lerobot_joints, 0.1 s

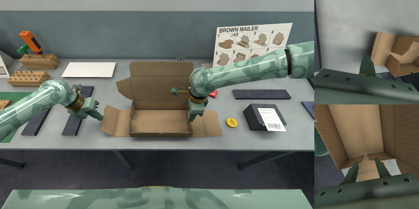R joints 98 29 -125 101 103 -66 2, 435 -146 83, 1 1 -100, 100 0 1, 49. L joints 36 54 -47 100 100 -86 56, 427 262 62, 3 -37 -93, -2 -93 37, 0. Torso joints 375. Base. Head 0 55. Camera 122 2 601, 57 0 -82, 0 -100 0
{"right_j1.pos": 97.6, "right_j2.pos": 28.7, "right_j3.pos": -124.5, "right_j4.pos": 101.2, "right_j5.pos": 102.7, "right_j6.pos": -66.0, "right_j7.pos": 1.7, "right_grip.pos": 44, "left_j1.pos": 35.8, "left_j2.pos": 53.6, "left_j3.pos": -47.1, "left_j4.pos": 100.0, "left_j5.pos": 100.3, "left_j6.pos": -86.2, "left_j7.pos": 55.9, "left_grip.pos": 0, "t1.pos": 375.1, "forward.pos": 0.0, "left.pos": 0.0, "turn_left.pos": 0.0, "pan.pos": -0.1, "tilt.pos": 55.1}

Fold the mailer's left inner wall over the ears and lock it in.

{"right_j1.pos": 95.9, "right_j2.pos": 28.2, "right_j3.pos": -124.9, "right_j4.pos": 99.3, "right_j5.pos": 102.8, "right_j6.pos": -65.7, "right_j7.pos": 0.5, "right_grip.pos": 47, "left_j1.pos": 29.2, "left_j2.pos": 53.2, "left_j3.pos": -40.9, "left_j4.pos": 92.9, "left_j5.pos": 111.3, "left_j6.pos": -77.5, "left_j7.pos": 36.8, "left_grip.pos": 0, "t1.pos": 374.3, "forward.pos": 0.0, "left.pos": 0.0, "turn_left.pos": 0.0, "pan.pos": 0.0, "tilt.pos": 55.0}
